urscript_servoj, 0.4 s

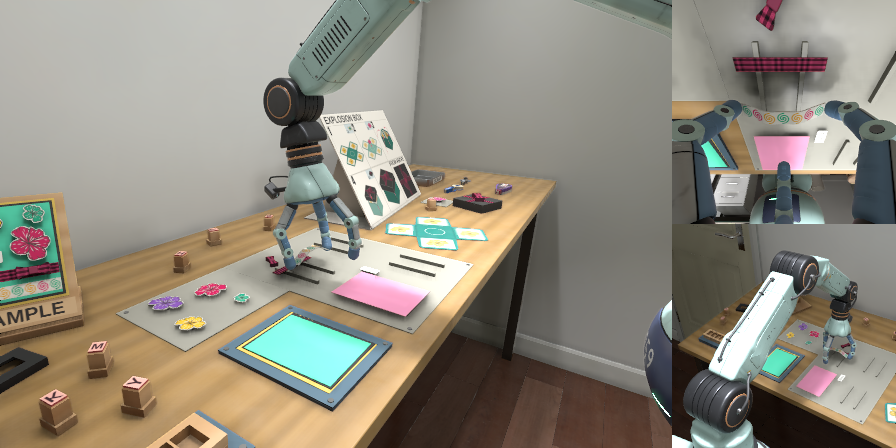R joints 9 51 74 1 62 119, 529 -87 48, -24 4 -97, -62 -78 12, 103, tips 0 -61 147, 51 29 147, -51 29 147. Torso joints 286. Base. Camera 247 502 308, 38 -87 -31, -91 -41 2
servoj([0.1564, 0.8894, 1.2928, 0.0217, 1.0793, 2.0856])
rq_move(71)
set_thumb([0.000, -0.061, 0.147])
set_index([0.051, 0.029, 0.147])
set_middle([-0.051, 0.029, 0.147])
set_torso([0.286])
set_base([0.000, 0.000, 0.0000])

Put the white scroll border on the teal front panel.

servoj([0.0789, 0.7930, 1.5057, 0.0344, 0.9610, 2.1530])
